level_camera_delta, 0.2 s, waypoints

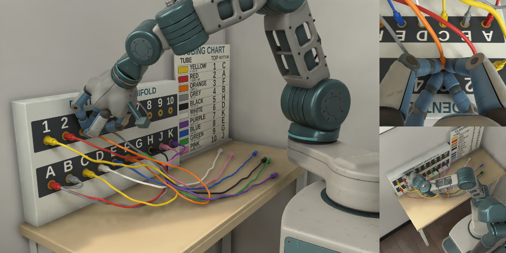R -225 190 832, -57 71 42, -82 -50 -27, 6, tips 0 -15 156, 17 0 157, 0 10 154, -9 0 153. Camera 1212, 0 23 97, 100 1 0

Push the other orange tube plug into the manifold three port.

R495498503500500500494t500510495i483500491m500493496r507500496
